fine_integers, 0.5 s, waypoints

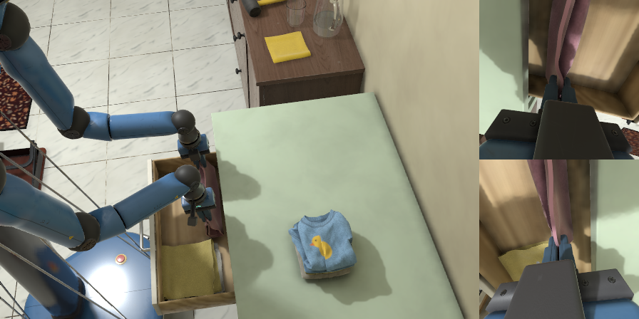R 475 -8 789, 14 0 -99, 99 -1 14, 7. L 477 198 789, 14 0 -99, -99 1 -14, 10. Base. Camera 535 -806 2172, 4 58 -81, 99 -14 -5
47483,-794,78858,21621,21345,1442,733,47739,19845,78898,-21391,21630,-1506,1036,0,0,0

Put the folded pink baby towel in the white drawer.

41141,-761,74066,21695,21429,1274,478,41376,19918,74178,-21456,21696,-1376,571,8,-1,1
